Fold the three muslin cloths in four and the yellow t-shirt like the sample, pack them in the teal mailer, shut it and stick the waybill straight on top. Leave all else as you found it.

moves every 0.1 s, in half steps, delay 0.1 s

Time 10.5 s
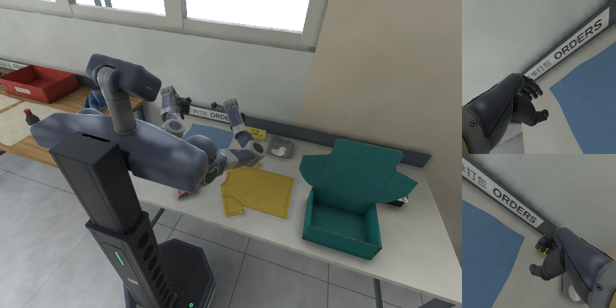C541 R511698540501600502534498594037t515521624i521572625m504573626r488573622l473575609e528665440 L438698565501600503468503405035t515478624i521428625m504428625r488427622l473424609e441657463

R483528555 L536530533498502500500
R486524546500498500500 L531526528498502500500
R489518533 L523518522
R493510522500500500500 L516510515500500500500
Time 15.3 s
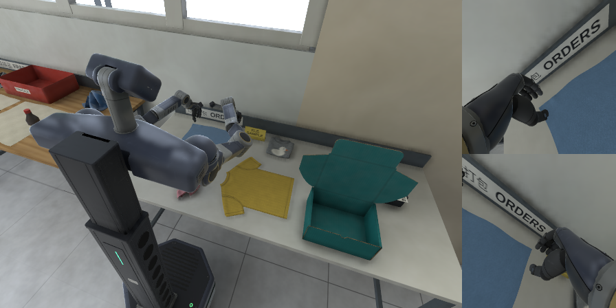C541 R508706554501600500533500594037t515521624i521572625m504573626r488573622l473575609e515661451 L452711578502600504463504407035t515478624i521428625m504428625r488427622l473424609e391670491

L479520496497496503500e487488507
L481516498497496503500e493490506
L487510499e498494502
L493504497
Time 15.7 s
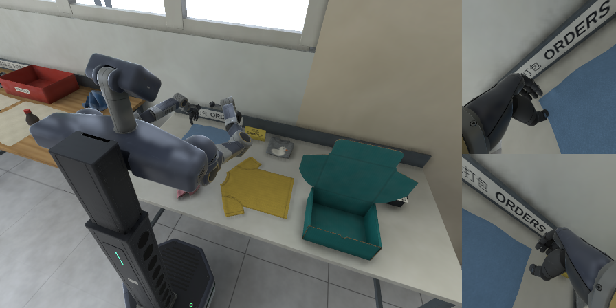C541 R508706554501600500533500594037t515521624i521572625m504573626r488573622l473575609e515661451 L447717578500600500467500406035t515478624i521428625m504428625r488427622l473424609e386668493

L497500497
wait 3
L499498496
L501496494
hold
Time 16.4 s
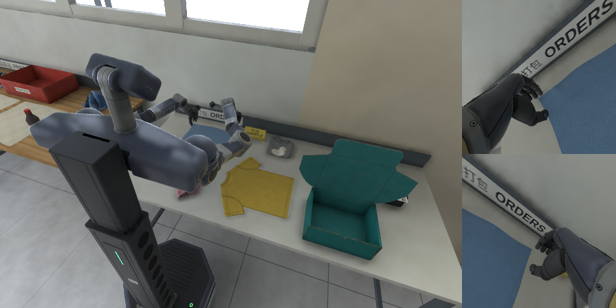C541 R508706554501600500533500594037t515521624i521572625m504573626r488573622l473575609e515661451 L446718578500600500467500406035t515478624i521428625m504428625r488427622l473424609e386669492

hold
hold
R498506498 L500500498
R498514502 L500504498
R499522506 L500508498
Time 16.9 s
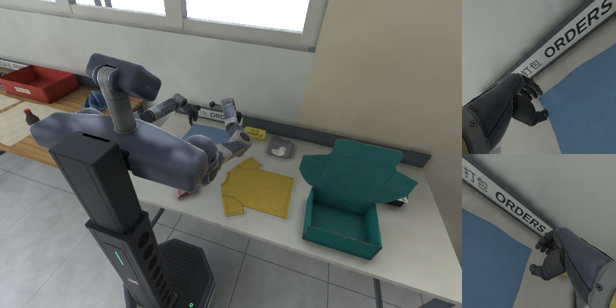C541 R507706554501600500533500594037t515521624i521572625m504573626r488573622l473575609e515661451 L446718578500600500467500406035t515478624i521428625m504428625r488427622l473424609e386669492

R500528508 L500510498
R500532508 L500510500
R500532508 L500512500
R500532508 L500512498
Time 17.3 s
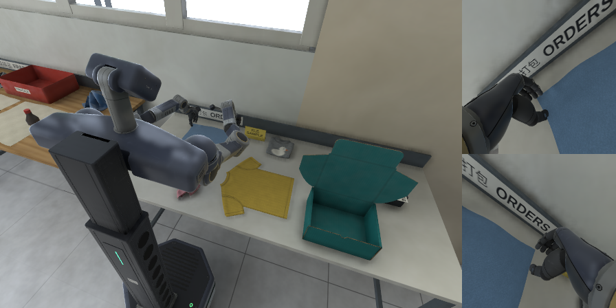C541 R508714557500600500533500594037t515521624i521572625m504573626r488573622l473575609e510662453 L446720578500600500467500406035t515478624i521428625m504428625r488427622l473424609e387669492

R500532508 L500512498
R500532508 L498510498
R500530508 L498510498
R499522506 L500508500
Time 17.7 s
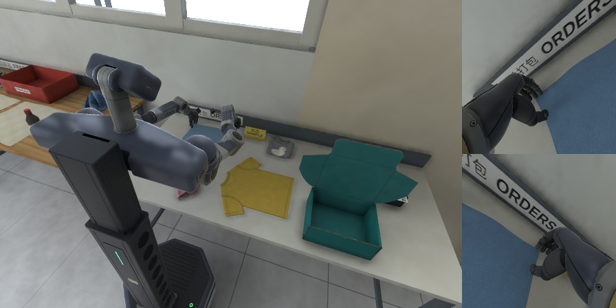C541 R508720559501600500533500594037t515521624i521572625m504573626r488573622l473575609e505663455 L446723579500600500467500406035t515478624i521428625m504428625r488427622l473424609e388670492

R499514504 L500506498
R500506498
L499498496
hold
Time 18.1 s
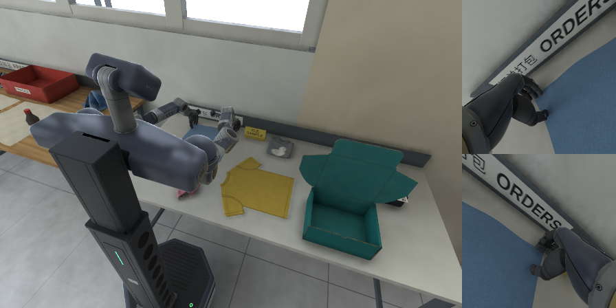C541 R508724561501600500533500594037t515521624i521572625m504573626r488573622l473575609e500662457 L446725579500600500467500406035t515478624i521428625m504428625r488427622l473424609e389670492

hold
hold
R499498496
R499500494 L499500496
R499500494 L499502496
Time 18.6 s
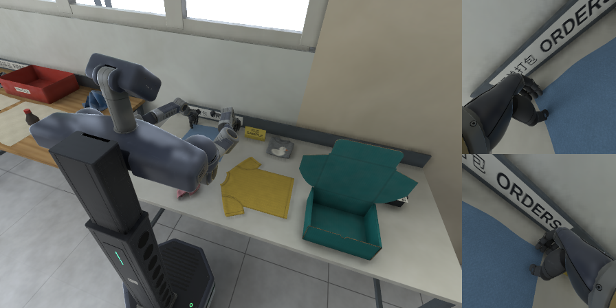C541 R508725561501600500533500594037t515521624i521572625m504573626r488573622l473575609e500662457 L446725579500600500467500406035t515478624i521428625m504428625r488427622l473424609e389670492

R499502494 L499504496
R499504494 L499506496
hold
L499508496i500499500m500499500
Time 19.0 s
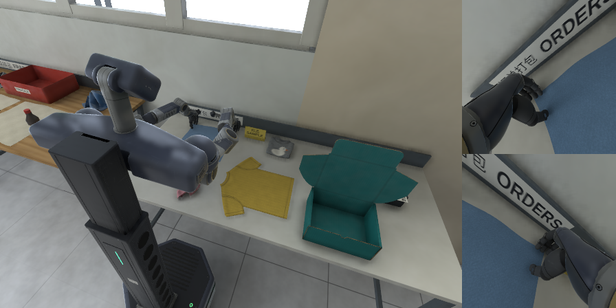C541 R508725561501600500533500594037t515521624i521572625m504573626r488573622l473575609e500662457 L446725579500600501467501406035t515479624i521428625m504428625r488427622l473424609e389670491

Lt500501500
hold
R499500496
Rm500499500
R499502496t501500500
L499510496
R499504496
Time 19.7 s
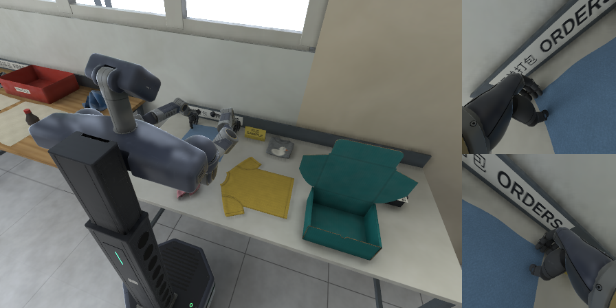C541 R508725561501600500533500594037t515521624i521572625m504572625r488573622l473575609e500662458 L446725579500600501467501406036t515479624i521428625m504428625r488427622l473424609e389670492

Rm500500499 L497512497
hold
Rt501501500
Rm500501500
Lm499499501
Rt500505500i500495500m500496501r500495500l500496500 L499510496t500496500i500504500m500504500r500505500l500505500
Rm500496501 L499506496m500505500
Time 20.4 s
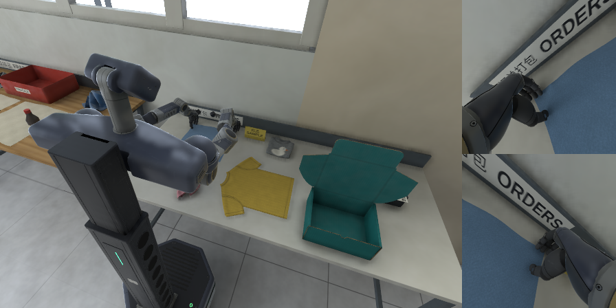C541 R508725561501600500533500594037t515521624i521572625m504573625r488573622l473575609e499662458 L446725579500600501467501406036t515479624i521428625m504428625r488427622l473424609e390669492

Ri500495500r500495500l500496500 Li500504500m500505500r500505500l500505500
Rt500504500i500495500m500495500r500495500l500496500 L497504497t500496500i500504500m500505500r500505500l500505500
R501504494t500504500i500495500m500495500r500495500l500495500 Lt500496500i500504500m500505500r500505500l500505500
Rt500504500i500495500m500495500r500495500l500495500 Lt500496500i500504500m500505500r500505500l500505500
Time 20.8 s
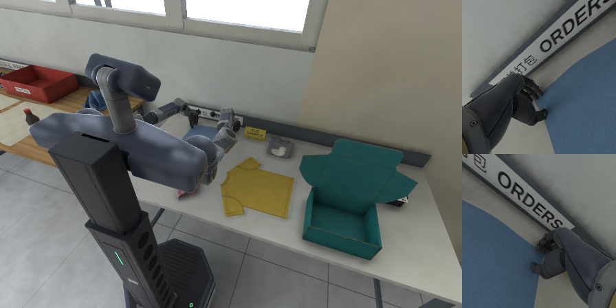C541 R507725561501600500533500594028t515525624i521567625m504568625r488567622l473571609e499662458 L447725579500600500467500406028t515476624i521432625m504433625r488433622l473430609e389670492

Rt500504500i500495500m500495500r500495500l500495500 Lt500496500i500504500m500505500r500505500l500505500
Rt500505500i500494500m500495500r500495500l500494500 Lt500496500i500504500m500505500r500505500l500505500
Rt500505500i500494500m500495500r500495500l500494500 Lt500496500i500504500m500505500r500505500l500505500
Rt500505500i500494500m500495500r500494500l500494500 Lt500495500i500504500m500505500r500505500l500505500
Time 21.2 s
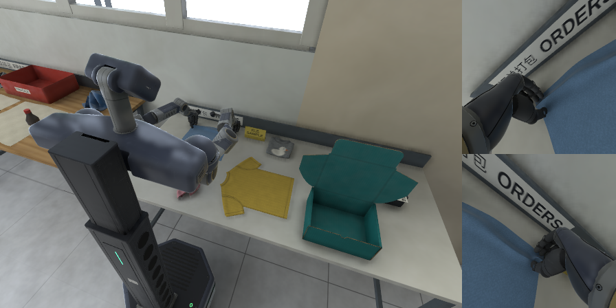C541 R507725561501600500533499594018t515529624i521562626m504562625r488561622l472564610e499662458 L446725579500600500467500406019t515472624i521437625m504439625r488439622l472437609e389670492

Rt500505500i500494500m500495500r500494500l500494500 Lt500495500i500505500m500505500r500505500l500505500
Rt500505500i500493500m500495500r500494500l500494500 Lt500495500i500505500m500505500r500505500l500505500
Rt500506500i500493500m500494500r500494500l500494500 Lt500495500i500505500m500505500r500505500l500505500
Rt500506500i500492499m500494500r500494500l500494500 Lt500495500i500505500m500505500r500506500l500505500
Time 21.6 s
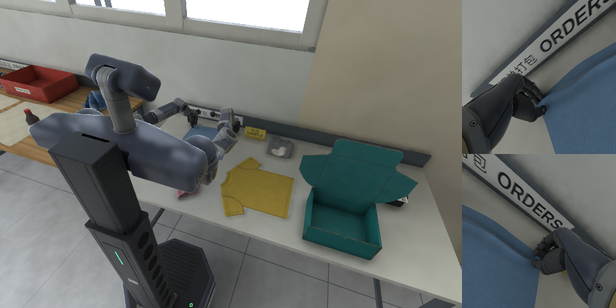C541 R507725561501600501533499594006t515535625i521555626m504556626r488554622l472557610e500662458 L446725579500600500467500406008t515467624i521442625m504445625r488445622l472443609e389670492

Rt500506500i500493498m500494500r500495500l500494500 Lt500495500i500505500m500505500r500506500l500505500
Rt500507499m500494499 Lt500494500i500505500m500505500r500505500l500505500
Rt501514496i499491497m500496498 Lt500494500i500506499
Rt502526489i498484493m501493495 Lt500493500i500506499
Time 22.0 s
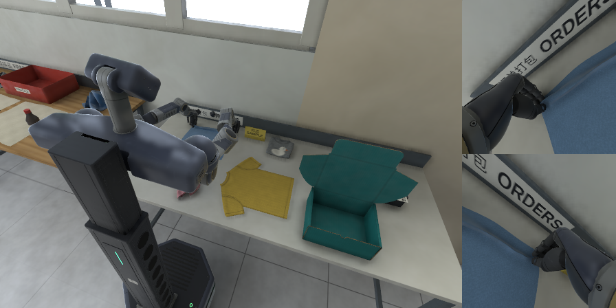C541 R507725561501600500533499594000t515537626i522551626m504550626r487548622l472550610e499662458 L446725579500600500467501406000t515463625i521447626m504451626r487452622l472449609e389670491

Rt504535483i497480490m501491494 Lt500491498m500502499
Lt502479492i499512495m501506497
Lt503468485i498518492m501509495
Lt504464482i497520491m501510495
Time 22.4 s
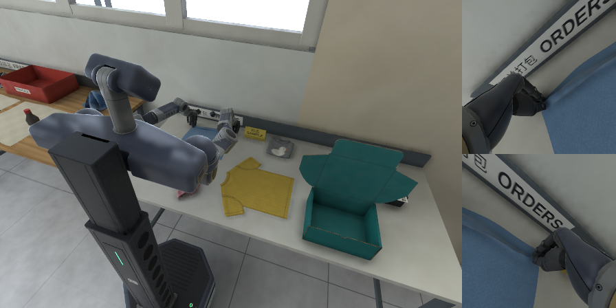C541 R507725561501600500533500594000t515540625i522550626m504550625r488547622l472549610e499662458 L446724579500600500467501406000t515462626i521449626m504452626r487453622l472451609e389670492

hold
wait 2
Li496519491
hold
R503496493 L497500495
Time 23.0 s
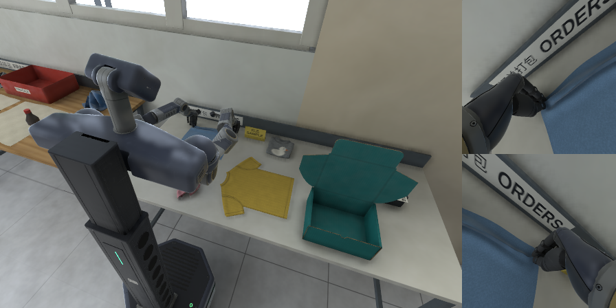C541 R507725561501600500533500594000t515540625i522549625m504550625r488547622l472549610e499662458 L447725579500600500467501406000t515461625i523450626m504454625r487453622l472451609e389670492

R502488491502500500500 L496490493502500500500
R499474488504500499500 L495478489504500499500
R496464482506500499500 L495466485506500499500
R493458479508500498500e544506478 L493458479508500498500
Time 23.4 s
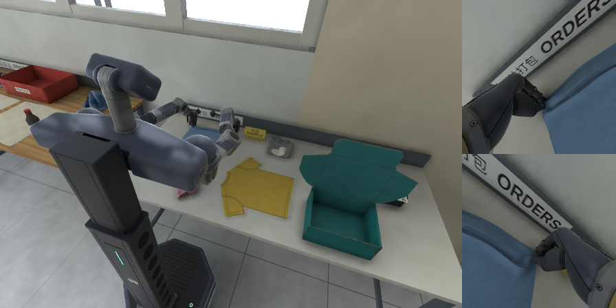C541 R507722560501600502533498594000t515541625i522549625m504550625r488547622l472549610e507665454 L446722578501600502467502406000t515460625i522449626m504454625r487453622l472451609e384672491

R492458475508500498500e544504478 L492458473507500496500
R491458469507500496500 L489460470507500496500e460512494
R490462463507500496500 L488462466509500496500
R489464459510500498500 L489466459509500496500
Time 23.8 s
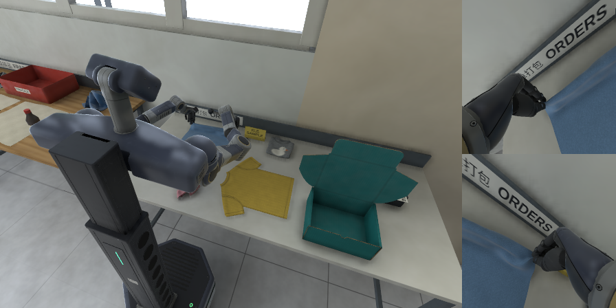C541 R506714555503600508533492594000t515541625i522549625m504550625r488547622l472549610e515666449 L444714573503600508467508406000t515460625i522449626m504454625r487453622l472451609e377675490

R488468455510500498500 L488470455508500498500
R488474454510500498500 L488474454508500498500
R488478455507500496500 L486478456507500496500
R486484454507500496500e522514471 L486482454507500496500
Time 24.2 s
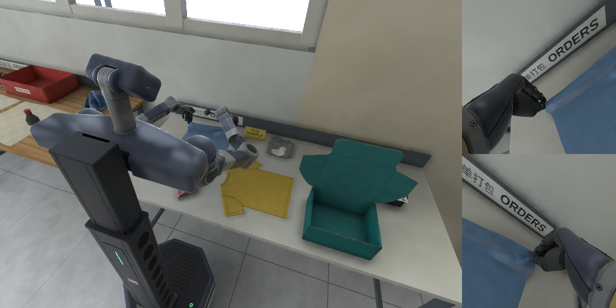C541 R503707545505599516533483593000t515540625i522549625m504550625r488547622l472549610e524671439 L442707563505599516467517407000t515460625i522449626m504454625r487453622l472451609e367682484

R486484454509500496500 L486486454509500496500
R486488456508500498500 L486490456508500498500e474520475
R487492460506500499500 L489492459506500499500
R491496467503500497500 L491496467504500499500
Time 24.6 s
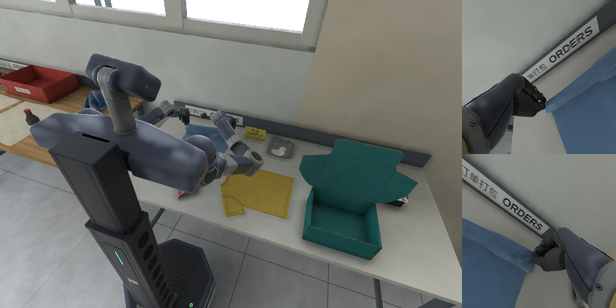C541 R500704537508597522532477592000t515540625i522549625m504550625r488547622l472549610e527674434 L439704555508597522468523408000t515460625i522449626m504454625r487453622l472451609e363686480

R493498477504500499500 L493498477504500499500
R497500486502500500500 L495498487
hold
R500498498
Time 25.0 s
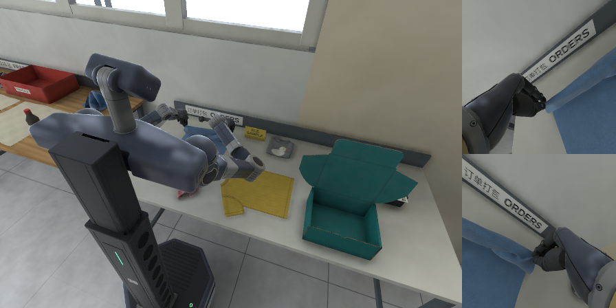C541 R499703532509597525532474591000t515540625i522549625m504550625r488547622l472549610e528677430 L437703550508597525468526409000t515460625i522449626m504454625r487453622l472451609e360689476

hold
hold
hold
L500500500
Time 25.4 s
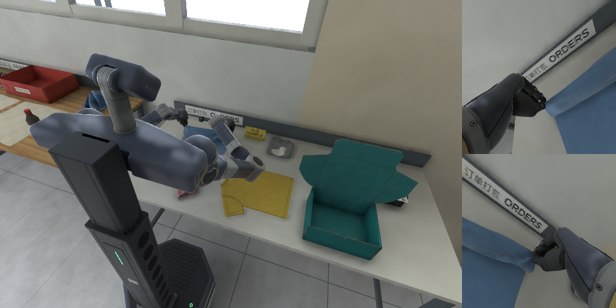C541 R499703532509597524532474591000t515540625i522549625m504550625r488547622l472549610e528677430 L437703550508597524468526409000t515460625i522449626m504454625r487453622l472451609e360689476

R502500498
hold
hold
R502498498
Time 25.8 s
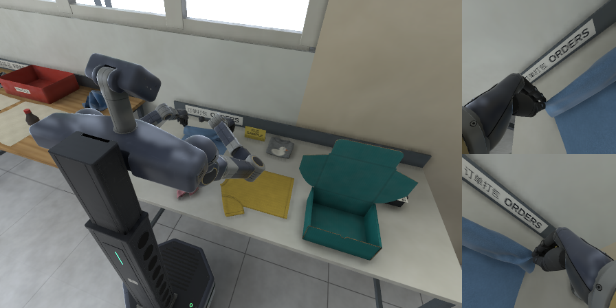C541 R499703532509597524532474591000t515540625i522549625m504550625r488547622l472549610e529677430 L437704551508597524468526409000t515460625i522449626m504454625r487453622l472451609e361689476

hold
R499498494502500500500 L499498494
R497500486504500499500 L495500487504500499500
R495502477506500499500 L493502477507500496500
R491504467509500496500 L489502468509500496500
R489506459513500495500e504526464 L487506460512500497500
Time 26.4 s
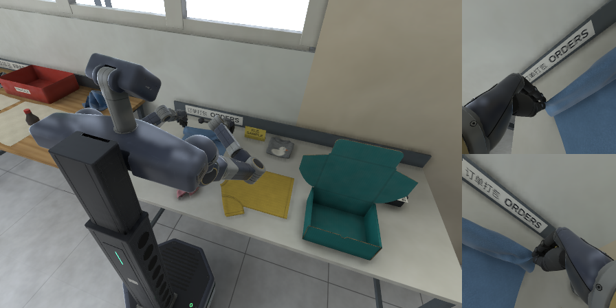C541 R498704529510596528532471590000t515540625i522549625m504550625r488547622l472549610e529681426 L437704547510596528469530410000t515460625i522449626m504454625r487453622l472451609e359693471

R488510455515500495500 L486510454513500495500
R488514454515500495500 L485512452515500495500e487540431
R486516454515500495500 L485514452515500495500
R488518454515500495500 L486518454515500495500
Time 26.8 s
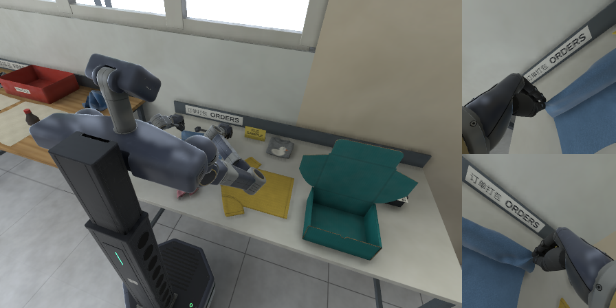C541 R496706520513591538530459586000t515540625i522549625m504550625r488547622l472549610e528689415 L433706538513592538470540414000t515460625i522449626m504454625r487453622l472451609e356702455

R488520455515500495500i497482491e486536446 L486520456515500495500
R489522459515500495500e486532446 L487522458515500495500e514534397
R490524465513500495500e483528449 L488522464515500495500e509520410
R491524467513500495500e481526451 L491520469513500495500e493506432
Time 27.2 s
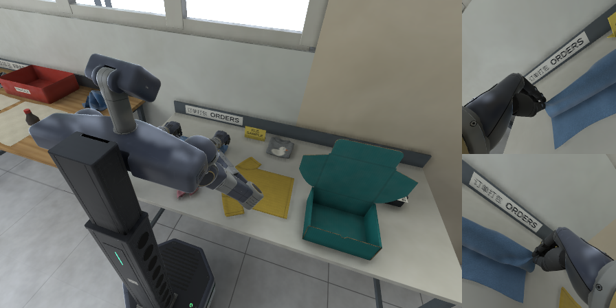C541 R493711511517586549528448581000t514540625i521549625m504550625r488547622l472549610e525696402 L431711529517586548472551419000t515460625i522449626m504454625r487453622l472451609e359710433

R489526470513500495500e481522453 L490524472513500495500e474496455
R492528473511500495500e485516458 L490528472511500495500e457486473
R493524479510500498500 L491526477508500498500e459484489
R495516485506500499500 L494520483506500499500e471488496
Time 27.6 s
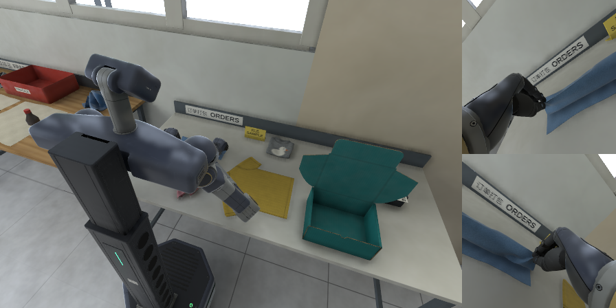C541 R491716506520580557526440576000t514540625i521549625m504550625r488547622l472549610e521700393 L429716524520580556473560424000t515460625i522449626m504454625r487453622l472451609e351707426

R498508490
L497504497
hold
hold
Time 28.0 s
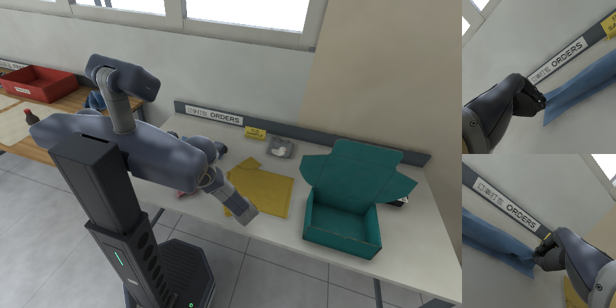C541 R491718504520579558526439575000t514540625i521549625m504550625r488547622l472549610e521700391 L429718522520579558474561426000t515460625i522449626m504454625r487453622l472451609e349707426

R500498498502500500500
L500498498
hold
hold
hold
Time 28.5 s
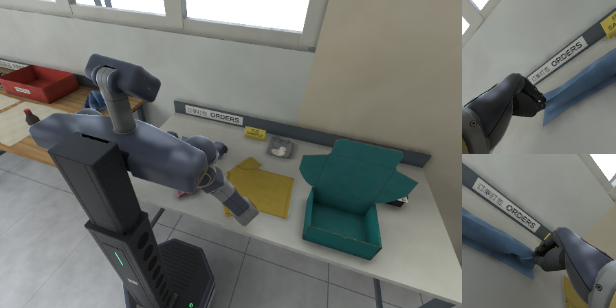C541 R491718504520579558526438574000t514540625i521549625m504550625r488547622l472549610e521700391 L429718522520579558474561425000t515460625i522449626m504454625r487453622l472451609e349707426

R502492508 L501490506
R506482517 L503480516e510504516
R508470529 L508472529e524508524
R512464538 L511466539e538512524
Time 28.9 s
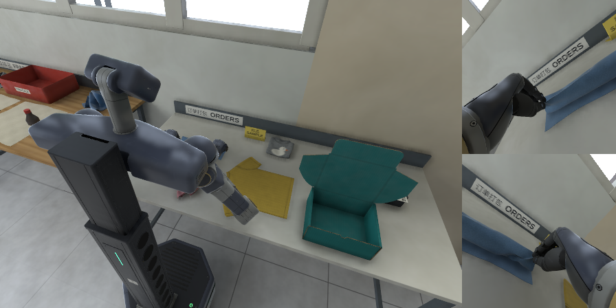C541 R492714508520579558526438574000t514540625i521549625m504550625r488547622l472549610e521700395 L430714526520579558474561425000t515460625i522449626m504454625r487453622l472451609e352708429

R513464542 L512466545e541512530
R514466544 L512470545e527502547
R515470548 L512474546e506490564
R515474550 L513474550
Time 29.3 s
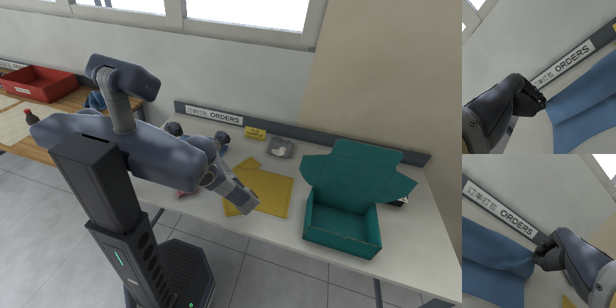C541 R495707519520579558526439575000t514540625i521549625m504550625r488547622l472549610e524696405 L433708536520579557474561425000t515460625i522449626m504454625r487453622l472451609e357708439

R515476550 L514476552
R517480550 L514478552
R515486540 L511484543
R509492525 L508490527
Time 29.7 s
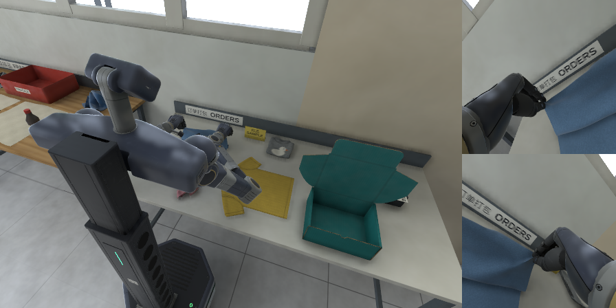C541 R498704529520579558526439575000t514540625i521549625m504550625r488547622l472549610e525692413 L436704546520579558474561425000t515460625i522449626m504454625r487453622l472451609e357704452

R503496505 L501494506
R497500488e503500497 L495498489
R494506475e501506485 L491504477
R491510469e497512478 L491510469
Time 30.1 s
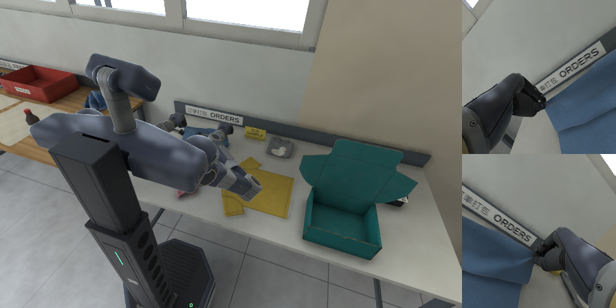C541 R498704528520579558526438574000t514540625i521549625m504550625r488547622l472549610e525692414 L436704546521579558474561426000t515460625i522449626m504454625r487453622l472451609e357704453

R490514465 L490516465
R489518461 L488518462e501518451
R489522461 L488520462e503516448
R490524463 L488522466
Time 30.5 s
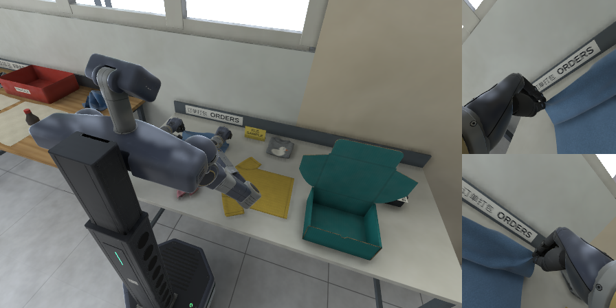C541 R496708521520579559526438574000t514540625i521549625m504550625r488547622l472549610e524696406 L434708539521579558474562426000t515460625i522449626m504454625r487453622l472451609e358708441

R491526467 L489526468
R491528469 L491528469
R492528473 L492526473e498504462
R493526477 L493524477e485498479
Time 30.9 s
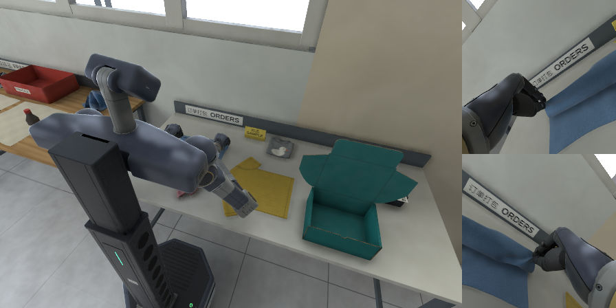C541 R494713515520579559526438574000t514540625i521549625m504550625r488547622l472549610e521699400 L432713533520579558474562426000t515460625i522449626m504454625r487453622l472451609e361710431

R494520483 L494520483
R495514489 L495516489
L496508493
hold
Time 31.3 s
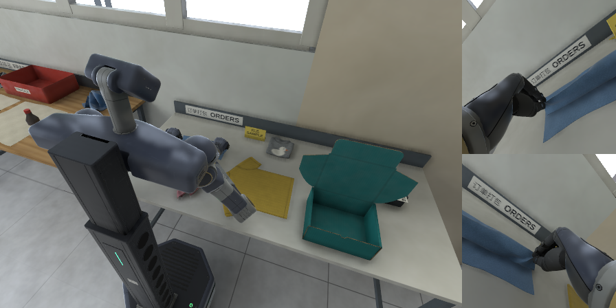C541 R493717512520579558526438574000t514540625i521549625m504550625r488547622l472549610e519701396 L431717530520579558474561426000t515460625i522449626m504454625r487453622l472451609e358710428

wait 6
Lm501507495
Rt504524489i499488495m500496497r499504500l499504500 Lt503475488i498513494m501502497r500496500l499496501
Rt502503497i500508501m500509500r500510500l498512501 Lt501496496i499496499m500488500r499484502l499490501
Rt501486499i500520501m500519500r499520501l500523500 Lt500514499i499483500m500475503r500480501l499478501
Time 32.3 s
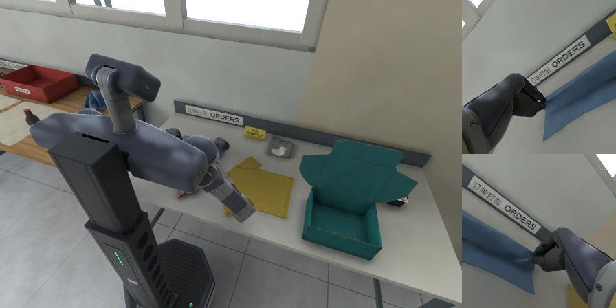C541 R493717512520579558526438574000t514540625i523549625m504551625r487549622l472550610e519701396 L431717530520579558474561425000t515459625i524449626m504453625r487451622l471449610e358710428

Rt501481500i498522500r500521501l501520500 Lt500520500i498482500m500480501r500481499l500482500
R500500498t500480501i498518499m500514500r501514500l502513499 Lt500522501i498484499m500487499l501489499
Rt500490501i499508499r501507499l501505499 Lt500510501i499492500m500494499r500494499l502494499
Rt500497500i500502500m500503500 Lr500497500
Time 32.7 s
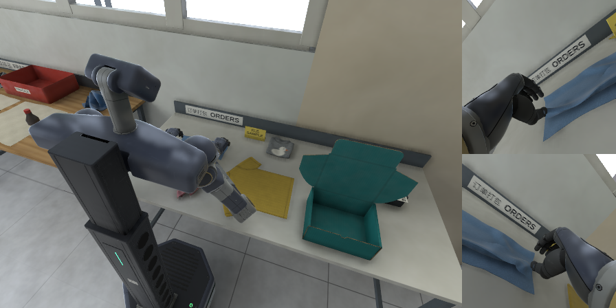C541 R493717512520579558526438574029t515525624i521570625m504568625r487569623l472572610e519701396 L431717530520579558474561425028t515475624i522432625m504432626r487431622l471430610e358710428

hold
Rt500501500 Lt500499500
hold
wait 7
R501490494496500501500 L497492497498500500500
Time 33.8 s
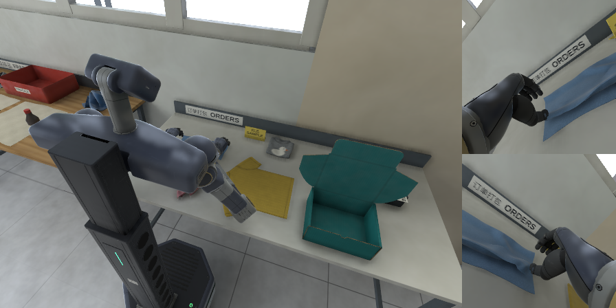C541 R493717512520579558526438574034t515522624i521572625m504571625r488572622l472573609e519701396 L431717530520579558474561425034t515478624i521429626m504428626r487428622l473427610e358710428

R504482489492500502500e516488509 L492482493494500501500
R505472487490500502500e523484511 L488472490489500505500
R507464484487500505500e524480515 L485464489485500505500
R511458483481500506500e527476523 L484458491483500506500
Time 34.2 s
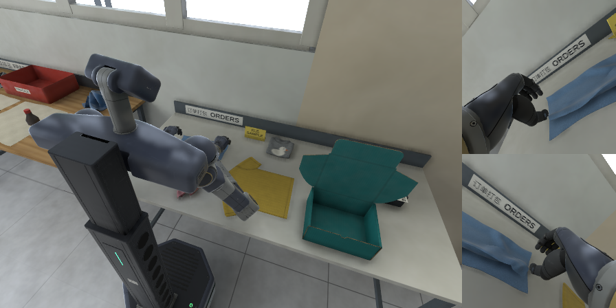C541 R494712509518583552527445579034t515522624i521572625m504571625r488572622l472573609e523698398 L429712528518584552472555421034t515478624i521429626m504428626r487428622l473427610e355709432

R513456485479500507500e532470532 L483456498479500509500
R516454488477500507500e533464538 L484456503477500509500
R517454492477500507500e530460543 L485456505477500507500
R517454492477500509500e528458543 L483454508477500507500
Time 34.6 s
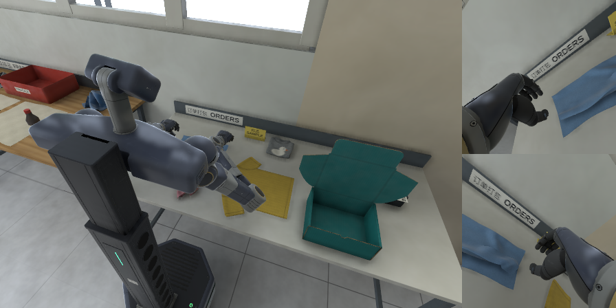C541 R498703506513592537530460587034t515522624i521572625m504571625r488572622l472573609e530691405 L425703528513592537470539413034t515478624i521429626m504428626r487428622l473427610e352703449

R517456492475500509500e525456542 L481456508475500509500
R519456492475500508500e524454542 L481458508475500509500
R519460494477500507500e521454538 L481460508477500507500
R517464494479500507500 L483464508479500507500
